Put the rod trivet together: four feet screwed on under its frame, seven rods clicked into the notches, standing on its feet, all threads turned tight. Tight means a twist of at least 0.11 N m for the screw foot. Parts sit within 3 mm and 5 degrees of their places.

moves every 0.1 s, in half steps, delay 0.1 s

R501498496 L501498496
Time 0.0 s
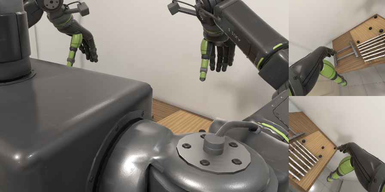C521 R545550435500600501548500588096t515488623i521606624m504606625r487607622l472604602e568537353 L453553461500600500452500412096t515512623i521394624m504394625r487393622l472396602e380548418

R501502496 L501502496
R501514496e498516502 L501512496e502516500
R501522496e498526502 L500520498e503526503
R500520498e498522502 L500518498e505522503
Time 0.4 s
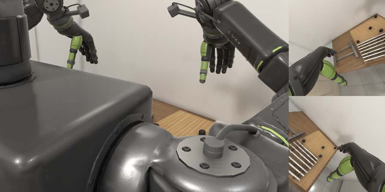C521 R545552435500600500548500588096t515488623i521606624m504606625r487607622l472604602e568538353 L453556461500600500452500412096t515512623i521394624m504394625r487393622l472396602e380549418

L500506498
hold
R501498496
L501498496
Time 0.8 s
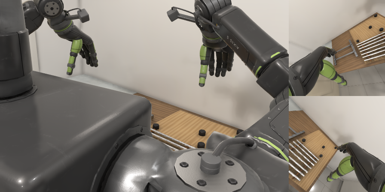C521 R545554435500600501547500588096t515488623i521606624m504606625r487607622l472604602e567541353 L453557461500600500452500412096t515512623i521394624m504394625r487393622l472396602e380552418

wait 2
Lr500504501
Li501500500m501500500r500524499l501512505
Li502500500m502500500r501557481l505543504
Li502500500r502559455l507562480
Lr502536452l505549456
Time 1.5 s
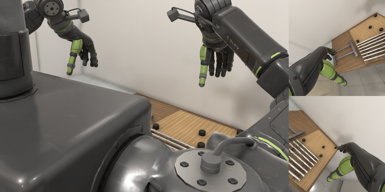C521 R545554435500600500548500588096t515488623i521606624m504606625r487607622l472604602e568541353 L453557461500600500452500412096t515512623i522395624m505394625r487424619l474414609e380552418

Lr501510469l502521458
Ll500502477
Lr501500498
Lr501500498l501499497
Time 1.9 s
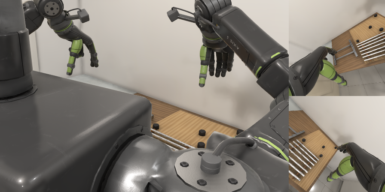C521 R545554435500600500548500588096t515488623i521606624m504606625r487607622l472604602e568541353 L453557461500600500452500412096t515512623i523394624m506394625r489460571l478462563e380552418

Rr500497501 Lr500500498
Ri501500500m501500500r500476499l501488505 Lr500500496
Ri502500500m502500500r501442481l505457504
Ri502500500r502441455l507438480
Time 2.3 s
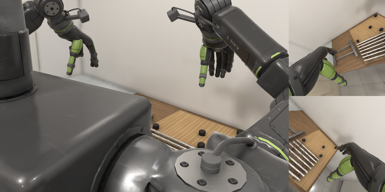C521 R545554435500600500548500588096t515488623i522605624m505606625r487589622l473596606e568541353 L453557461500600500452500412096t515512623i523394624m506394625r490460568l479461560e380552418

Rr503464451l505451456
Rl503479459
Rl501498479
Rl500502493
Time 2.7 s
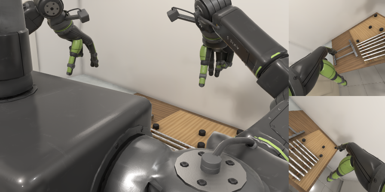C521 R545554435500600500548500588096t515488623i523606624m506606625r490540571l479538565e568541353 L453557461500600500452500412096t515512623i523394624m506394625r490460567l479461560e380552418

Rr500500498
R498500498502500502500r500500498l500501497
R494500499503500507500r500501496
R488502499504498511500e502502498
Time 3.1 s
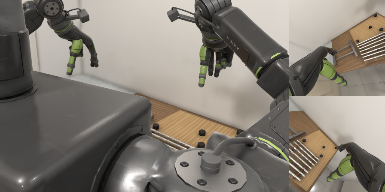C521 R545554436498600501548500588096t515488623i523606624m506606625r490540569l479539561e568541353 L453557461500600500452500412096t515512623i523394624m506394625r490460567l479461560e380552418

R480502500506498518500r500500498e508500493
R471504500507500524500e508504491
R465504501507500532500e508504493
R457502499506500538500e508508491
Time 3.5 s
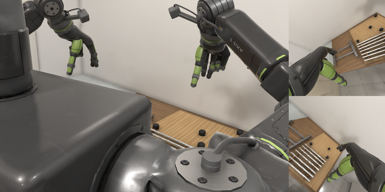C521 R539556436484599505547503588096t515488623i523606624m506606625r490540566l479539560e569542352 L453558461500600500452500412096t515512623i523394624m506394625r490460567l479461560e380552418

R451496498507500544500e515508487
R446496495507502553500e518510481
R442488492504506560500e519508479
R439480487500508566500e519510478
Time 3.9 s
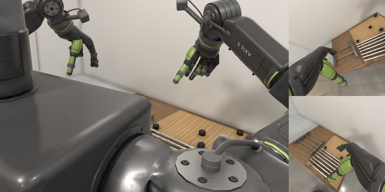C521 R526555437450586510544515588096t515488623i523606624m506606625r490540566l479539560e572543349 L453558461500600500452500412096t515512623i523394624m506394625r490460567l479461560e380552418

R440468483499508571500e519510478
R443458480493510580500e520514476
R449446479487514587500e520512474
R460438477482516592500e520514472
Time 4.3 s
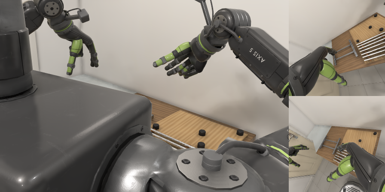C521 R512546434413548513535541584096t515488623i523606624m506606625r490540566l479539560e576545344 L453557461500600500452500412096t515512623i523394624m506394625r490460567l479461560e380552418

R476430479476518595500e521516468
R494424482468518600500e519516469
R511422486463520605500e519514467
R532424493459520608500e520514463
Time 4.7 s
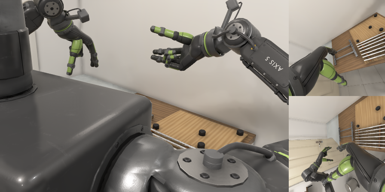C521 R507531431403490521509569572096t515488623i523606624m506606625r490540566l479539560e581548337 L453557461500600500452500412096t515512623i523394624m506394625r490460567l479461560e380552418

R552434497452520608500e518514465
R571448503448520610500e519512461
R588466511448520611500e516512463
R599488513445520613500e514514464
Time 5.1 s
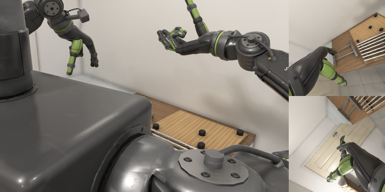C521 R521513432449432553449573545096t515488623i523606624m506606625r490540566l479539560e585550329 L453558461500600500452500412096t515512623i523394624m506394625r490460567l479461560e380552418

R608510513441520614500
R608536511441522612500
R605558504442524610500
R599580497442526608500
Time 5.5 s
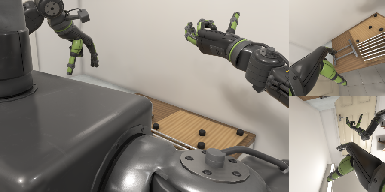C521 R547519437516448584410527534096t515488623i523606624m506606625r490540566l479539560e588552320 L453557461500600500452500412096t515512623i523394624m506394625r490460567l479461560e380552418

R591598487445528605500
R577610476446530601500
R563616462447532595500
R547618453449532587500
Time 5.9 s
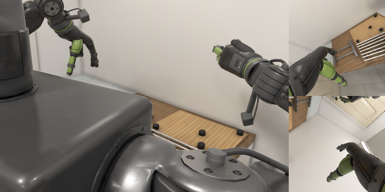C521 R567543433551514585419474553096t515488623i523606624m506606625r490540566l479539560e590553311 L453557461500600500452500412096t515512623i523394624m506394625r490460567l479461560e380552418

R534616444450534581500
R520608435451536575500
R509600428453536568500e504496472
R501592427456534562500e504492472
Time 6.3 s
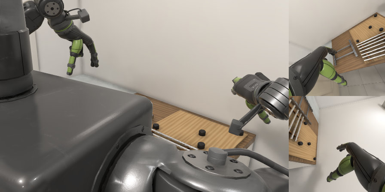C521 R573571420543571556458461582096t515488623i523606624m506606625r490540566l479539560e591554303 L453557461500600500452500412096t515512623i523394624m506394625r490460567l479461560e380552418

R495578427460532555500
R490566430461530547500
R486556434465526540500
R486546440469524532500
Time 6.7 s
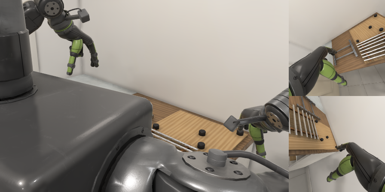C521 R571589403519595523492478597096t515488623i523606624m506606625r490540566l479539560e592553298 L453557461500600500452500412096t515512623i523394624m506394625r490460567l479461560e380552418

R487536448474520525500
R487524456479516520500
R489516467483512515500
R492510478488508510500
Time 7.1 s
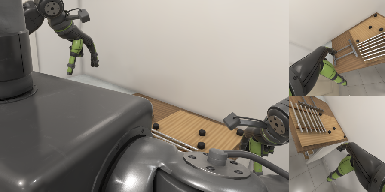C521 R568597392503600504509496600096t515488623i523606624m506606625r490540566l479539560e592554294 L453557461500600500452500412096t515512623i523394624m506394625r490460567l479461560e380552418

R496506489495504505500
hold
R500498498
hold
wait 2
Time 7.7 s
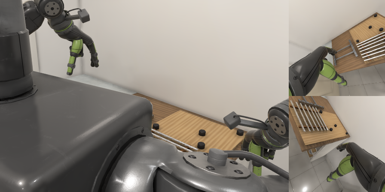C521 R567598390500600500512500599096t515488623i523606624m506606625r490540566l479539560e592554294 L453557461500600500452500412096t515512623i523394624m506394625r490460567l479461560e381552418

hold
R498496498
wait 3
Rt500509501i500487501m500491500 L515512479t500491501i500512501m500509500
Rt500512501i500485501m500488500 L533526460t500488501i500515501m500512500
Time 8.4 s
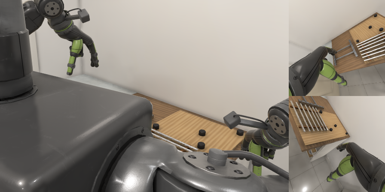C521 R567598390500600500512500599096t515488623i523606624m506606625r490540566l479539560e592554294 L453557461500600500452500412096t515512623i523394624m506394625r490460567l479461560e380552418

Rt500514501i500487500m500488500 L549540443500498500500t500486501i501513500m500512500
Rt500512500i501489500m500488500 L558548431t500488500i501511500m500512500
Rt500512500i501488500m500488500 L561554425500498500500t500487500i500512500m500512500
Rt500512500i500488500m500488500 L561552425t500488500i500512500m500512500
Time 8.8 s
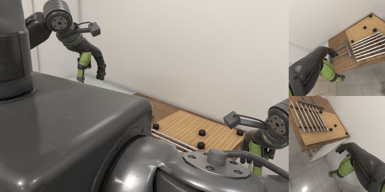C521 R567598390500600500512500599075t515502624i523590625m506593625r490540566l479539560e592554294 L461564452500600500452500412075t515498624i524410625m506407625r490460567l479461560e384556419

Rt500512500i500489500m500488500 L561552425500498500500t500489500i500512500m500512500
R498496498t500510500i500495500m500489500 L561552425t500490500i500505500m500512500e559526513
Rt500502500i500496500m501495500 L561552425t500492500i500505500m500505500e556508514
Rt500502500m501497500 L561552427500498500500t500498500m500504500e560498515
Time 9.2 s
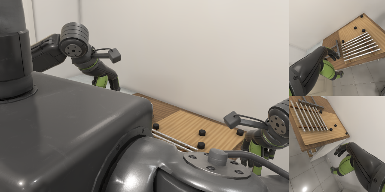C521 R567598390500600500511500599042t515518624i524574625m506576625r490540566l479539560e592553294 L477578433500600500454501411042t515482624i524426625m506425625r490460567l479461560e395562422

Ri500498500 L561552427t500501500i500501500m500501500e571500513
Rt501511498i499494499m500494498r500501498l500500498 L563552426498498500500t500495499i500503499m500505499r500499499l500500499e577498512
Rt500504499i500498499m500498499r500501500l500500499 L561554425t500499500i500501500m501500500e580494509
Rt499500500i500502500m500501500r500500501l500500501 L558550429t500494499i500503499m500503499r500500499e583486505
